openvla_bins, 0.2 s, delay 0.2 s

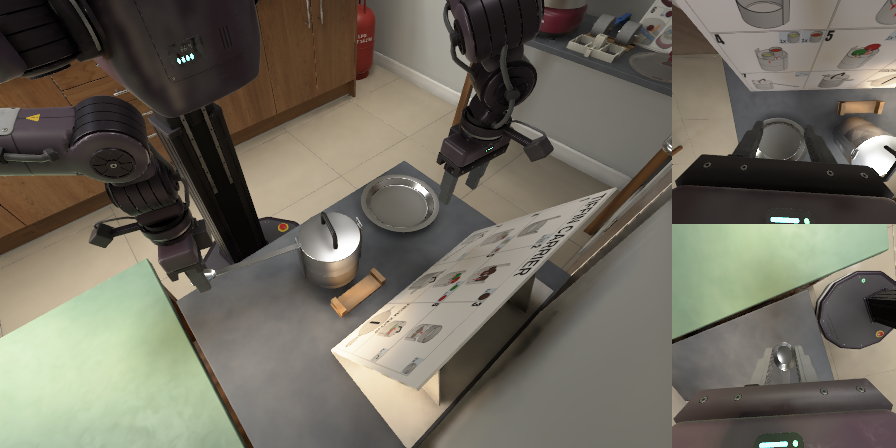R -236 93 572, 6 69 72, -38 -65 65, 29. L 224 -64 592, 3 62 78, -85 43 -31, 58. Camera 612, -3 -62 -78

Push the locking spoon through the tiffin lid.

128 128 128 128 128 128 0 128 128 128 128 128 128 134
